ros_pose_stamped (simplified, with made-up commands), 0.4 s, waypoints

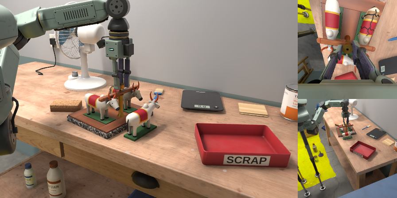R 624 -125 149, 0 0 -100, 100 -7 0, 27. Base. Camera -99 -557 417, 85 38 -36, 42 -91 2
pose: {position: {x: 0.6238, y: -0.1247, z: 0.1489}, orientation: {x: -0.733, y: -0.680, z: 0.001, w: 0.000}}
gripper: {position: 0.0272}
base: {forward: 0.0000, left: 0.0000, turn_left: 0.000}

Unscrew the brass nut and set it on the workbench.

pose: {position: {x: 0.6243, y: -0.1246, z: 0.1482}, orientation: {x: -0.709, y: -0.705, z: 0.001, w: 0.000}}
gripper: {position: 0.0201}
base: {forward: -0.0003, left: 0.0004, turn_left: 0.000}
